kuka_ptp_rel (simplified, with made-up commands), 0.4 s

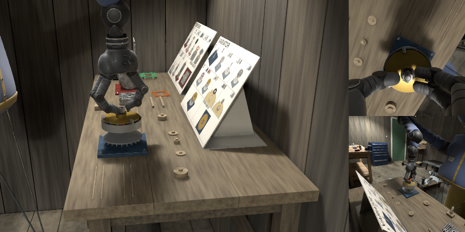R joints 123 26 -117 127 -63 16 -27, 586 -63 114, 1 0 -100, -82 -58 -1, 24, tips 0 -24 159, 15 22 160, -15 23 160. Torso joints 571. Base. Camera 827 -1050 456, -9 94 -34, 100 9 0

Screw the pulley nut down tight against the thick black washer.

PTP_REL {A1 0.03, A2 0.03, A3 -0.01, A4 0.13, A5 0.11, A6 0.01, A7 -2.59}
GRIP(22.3)
SET_thumb({thumb_x 0.0, thumb_y 1.8, thumb_z 0.5})
SET_index({index_x 0.0, index_y -2.4, index_z -0.5})
SET_middle({middle_x 0.0, middle_y -2.9, middle_z 0.0})
